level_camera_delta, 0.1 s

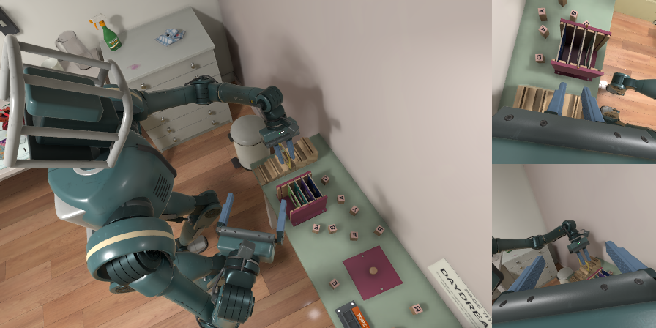R -61 619 267, 20 7 98, 98 -3 -20, 110. L 19 839 514, 19 89 -41, -91 1 -41, 28. Base. Camera 988, -12 85 51, 99 13 0

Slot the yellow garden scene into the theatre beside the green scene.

R500500500 L495498543500500500500 B500500500
